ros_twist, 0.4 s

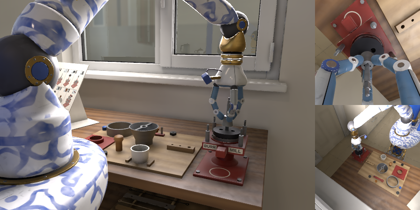R 504 -269 150, 0 0 -100, 90 44 0, 18, tips 0 -17 146, 14 8 146, -15 9 146. Camera -244 -387 352, 89 41 -23, 42 -91 0

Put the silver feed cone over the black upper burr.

twist: {linear: {x: 0.000, y: 0.000, z: -0.023}, angular: {x: 0.00, y: 0.00, z: 0.00}}
gripper: {position: 0.003}
thumb: {thumb_x: 0.000, thumb_y: 0.000, thumb_z: 0.000}
index: {index_x: 0.000, index_y: 0.000, index_z: 0.000}
middle: {middle_x: 0.000, middle_y: 0.000, middle_z: 0.000}
